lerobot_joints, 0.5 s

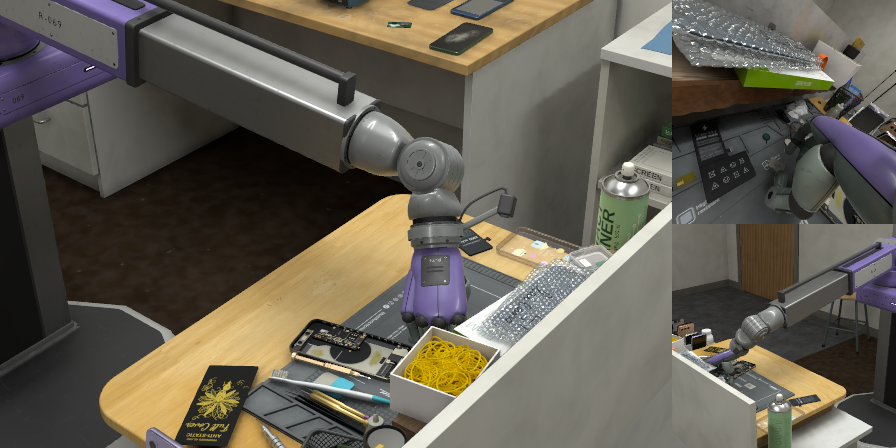R joints -5 82 317 146 61 -99, 938 0 14, 16 9 -98, 49 -87 0, 10, tips 17 27 104, 18 68 105, 7 36 87, -9 32 78, -19 32 71. Torso joints 579. Camera 1519 -890 872, -55 64 -53, 77 64 -3
{"j1.pos": -5.1, "j2.pos": 82.1, "j3.pos": 317.2, "j4.pos": 146.2, "j5.pos": 60.8, "j6.pos": -99.2, "grip.pos": 11, "thumb_x.pos": 17.4, "thumb_y.pos": 27.2, "thumb_z.pos": 103.7, "index_x.pos": 17.6, "index_y.pos": 68.3, "index_z.pos": 104.9, "middle_x.pos": 6.6, "middle_y.pos": 35.9, "middle_z.pos": 86.6, "ring_x.pos": -8.8, "ring_y.pos": 31.7, "ring_z.pos": 78.0, "little_x.pos": -18.6, "little_y.pos": 31.9, "little_z.pos": 70.6, "t1.pos": 578.9}

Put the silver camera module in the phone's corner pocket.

{"j1.pos": -5.1, "j2.pos": 81.4, "j3.pos": 321.5, "j4.pos": 145.9, "j5.pos": 60.2, "j6.pos": -98.8, "grip.pos": 11, "thumb_x.pos": 16.9, "thumb_y.pos": 26.6, "thumb_z.pos": 103.9, "index_x.pos": 17.6, "index_y.pos": 67.8, "index_z.pos": 105.5, "middle_x.pos": 6.5, "middle_y.pos": 35.6, "middle_z.pos": 86.7, "ring_x.pos": -8.8, "ring_y.pos": 31.6, "ring_z.pos": 77.3, "little_x.pos": -18.3, "little_y.pos": 32.1, "little_z.pos": 71.2, "t1.pos": 578.9}
